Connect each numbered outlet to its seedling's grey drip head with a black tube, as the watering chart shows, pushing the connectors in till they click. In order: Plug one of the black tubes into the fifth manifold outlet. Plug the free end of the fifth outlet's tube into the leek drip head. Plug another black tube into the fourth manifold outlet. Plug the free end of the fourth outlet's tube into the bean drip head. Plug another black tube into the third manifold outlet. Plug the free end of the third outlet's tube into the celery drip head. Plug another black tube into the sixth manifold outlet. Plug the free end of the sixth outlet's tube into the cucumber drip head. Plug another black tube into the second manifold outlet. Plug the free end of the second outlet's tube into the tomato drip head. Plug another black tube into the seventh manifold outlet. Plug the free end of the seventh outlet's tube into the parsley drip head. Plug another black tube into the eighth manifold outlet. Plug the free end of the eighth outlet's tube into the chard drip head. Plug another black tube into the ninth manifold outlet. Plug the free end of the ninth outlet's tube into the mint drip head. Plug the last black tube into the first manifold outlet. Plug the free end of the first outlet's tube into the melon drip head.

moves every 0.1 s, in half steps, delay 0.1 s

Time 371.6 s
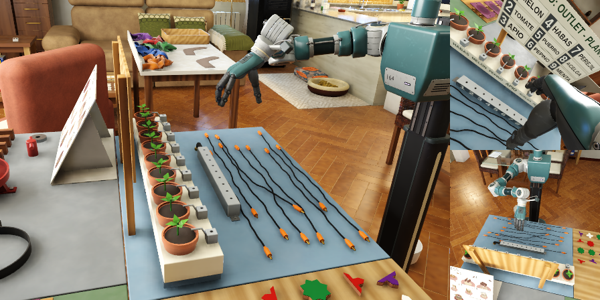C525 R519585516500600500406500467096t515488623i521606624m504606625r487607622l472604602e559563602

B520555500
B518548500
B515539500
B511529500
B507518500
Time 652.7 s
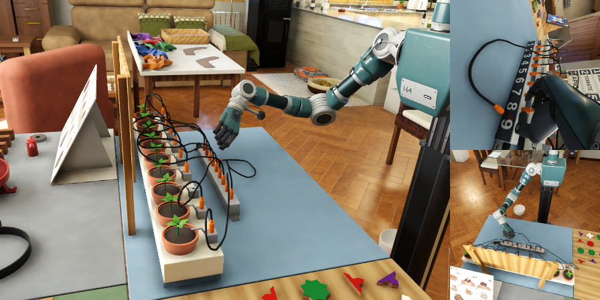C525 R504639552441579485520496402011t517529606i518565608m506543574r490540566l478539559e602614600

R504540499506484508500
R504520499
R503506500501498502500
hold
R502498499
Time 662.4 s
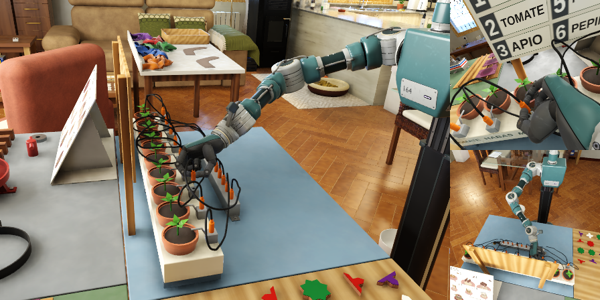C525 R489619465494560420400499507001t518535606i519557608m506546562r490543556l478543550e561576570

hold
hold
hold
hold
hold
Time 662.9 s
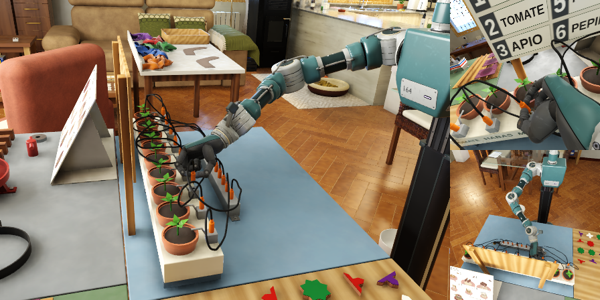C525 R489619465494560420400499507001t517535606i519557608m506546562r490543556l478543550e561576570

hold
R505500496499506498500
R505502493497512497500
R505504491497516497500
R504502492499518498500
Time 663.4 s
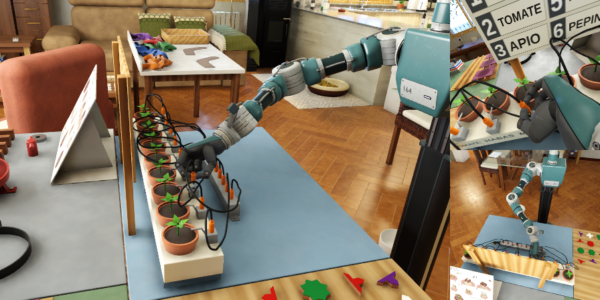C525 R489620464489559420401501514001t517535606i519557608m506546562r490543556l478543550e563579569

R504500492497516500500
R505500493497514500500
R505500496500508500500
hold
hold
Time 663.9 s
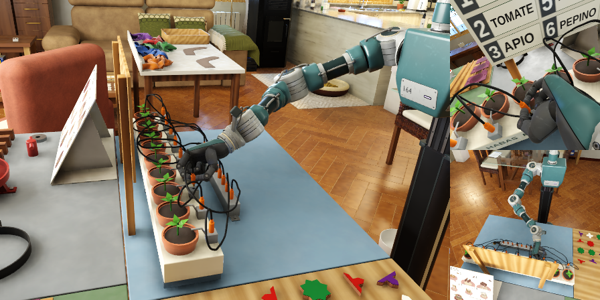C525 R489620463482559421403502524001t517535606i519557608m506546562r490543556l478543550e564583566

R502498499
hold
R503500500496500501500e500500500
R504500502488500502500e505510506
R504500505484500503500
R504500505481500505500
R503500503479502507500
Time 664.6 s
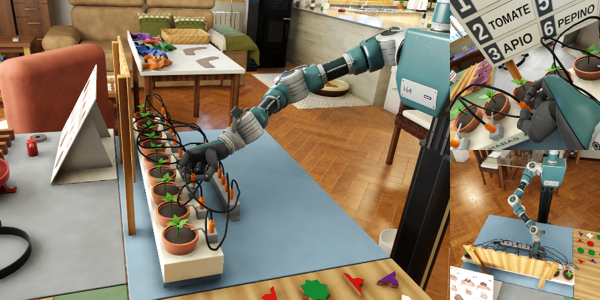C525 R489620463481551416403503523001t517535606i519557608m506546562r490543556l478543550e566587568

R503500503481502505500
R504500502485500504500
R503500503490500503500i501490494m500499501l500499501
hold
R503500500497500500500
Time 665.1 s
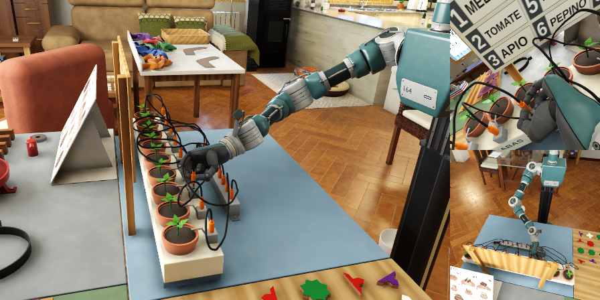C525 R489620464479539410403502524001t517535606i518557608m507545562r490543556l478542551e570593569

hold
hold
hold
R503500497499500506500
R503502497498500510500
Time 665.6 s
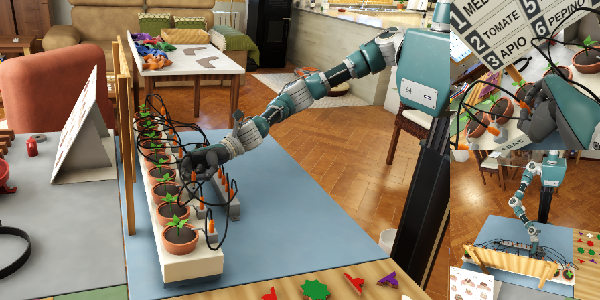C525 R489620464479538410403501524001t517535607i518557608m507545563r490543556l478542551e571594569

R503506497498500510500
R504508499498500507500
R504510499
R502508499
hold
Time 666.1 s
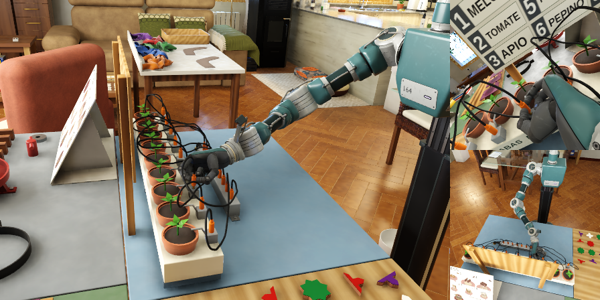C525 R489622464477535409403497524001t518535607i518557608m507545563r490543556l478542551e573599567

R504504499t501511494
Rt501513493i503488493
Rt501515491i503486491
Rt501517490i503484490
Rt501519488i502483488
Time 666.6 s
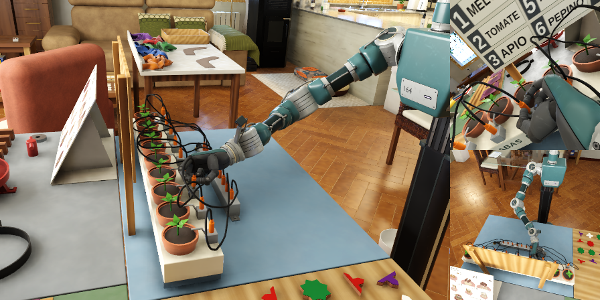C525 R489622464477535409403497524001t518535606i519557608m507545563r490543556l478542551e574599567

Rt502521487i503481487
hold
hold
hold
R502506499
R503510500
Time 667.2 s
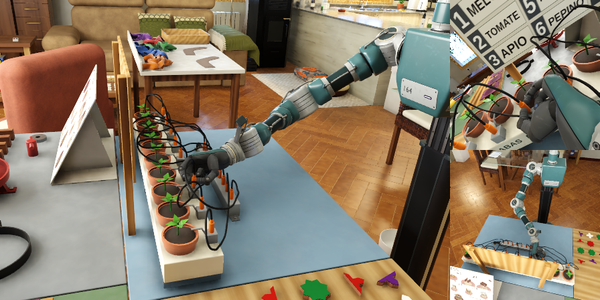C525 R489622464477535409403497524000t518535607i519557608m507545563r490543556l478542551e574599567

R504516499500502500500e503506495
R504520499500506500500
R504518499500512500500
R506518501502520499500
R507518502502524499500
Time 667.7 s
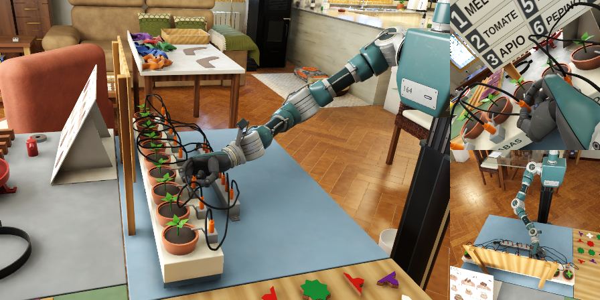C525 R489623463471534411404497529000t518536606i519557609m507545563r490543556l478542551e576602564

R507520502502524499500
R506522501502522499500
R506522501502518499500
R507522502502512499500
hold
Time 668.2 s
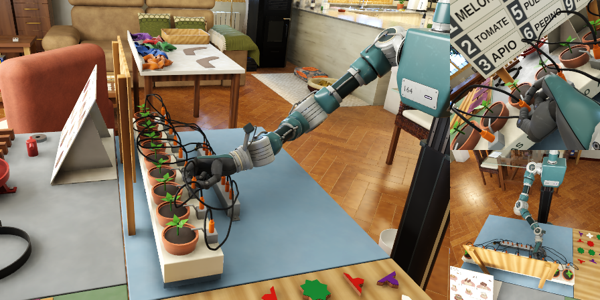C525 R489624463456535417411496546000t519537606i520557609m507545563r490543556l478542551e581607558

hold
hold
hold
R504506499500500500500t501515491i502485490
R503498497t500505497i500494497
R503496497t500499500i500501500
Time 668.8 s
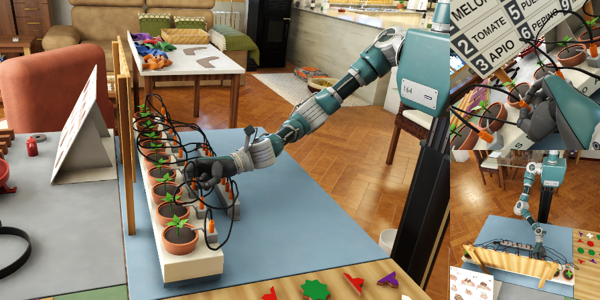C525 R489625463455535418412497547000t518537606i519558609m507545563r490543556l478542551e581607558

R504494502t500499500
R514484517t501498500i501502500
R522468533t500497500i500502500e498498548
R526442541t500494501i499506499m500500502r500499501l500499501e491490559
R523418538t499490501i498510499m500499506r500499502l500500503e485482557
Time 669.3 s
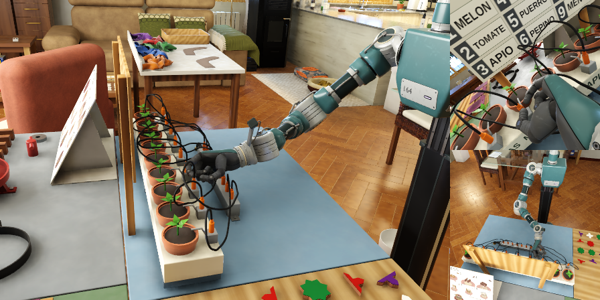C525 R492618469455535418412497547006t518533606i519562609m507545563r490543556l478541551e580607567

R527406532t499492500r500498506l501498505e482476551
R534406529m500500506r500499504l501499503e484476547
R554416531i499501500m500500506r500498506l501498504e495484548
R573434535r500499505e508494553
R587452540l501499503e517502556
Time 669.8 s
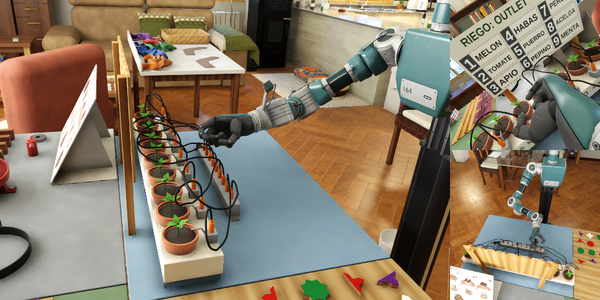C525 R504596479455535418412497547017t517525606i517569608m507544573r490540564l478539557e578602581

R593464540e523506553
R596472540r500500501e526506551
R594472539l500501501e525504546
R592474536e523504543
R585476534e521502537
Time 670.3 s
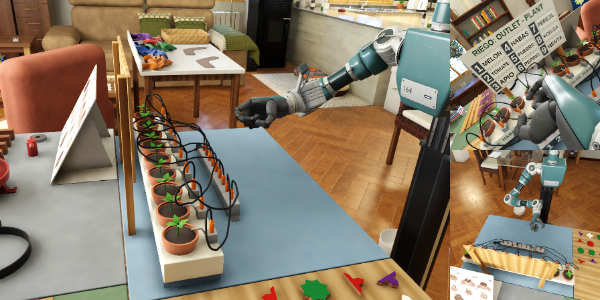C525 R528588491455535418412497547017t517525606i517569608m507544574r490540566l479539559e585604594

R568480526e517502527
R548486517e512502518
R525492508e506500511
hold
hold
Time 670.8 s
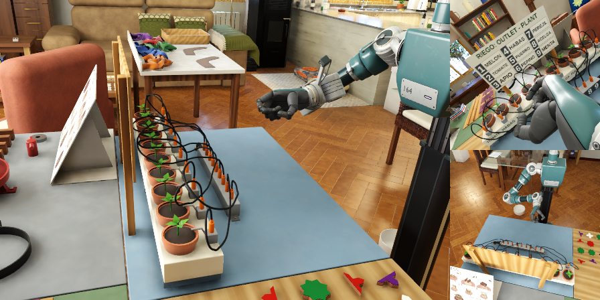C525 R539585496455535418412497547017t517525606i517569608m507544574r490540566l479539560e587604598

R503500497
hold
hold
hold
hold
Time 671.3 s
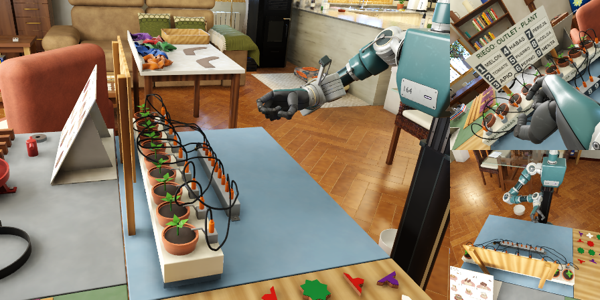C525 R539585495455535418412497547017t517525606i517569608m507544574r490540566l479539560e587604598

hold
hold
hold
hold
hold
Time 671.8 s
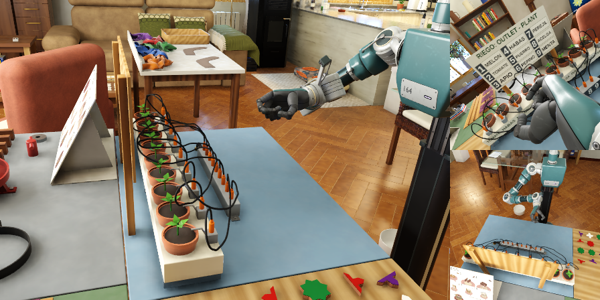C525 R539585495455535418412497547017t517525606i517569608m507544574r490540566l479539560e587604598

done
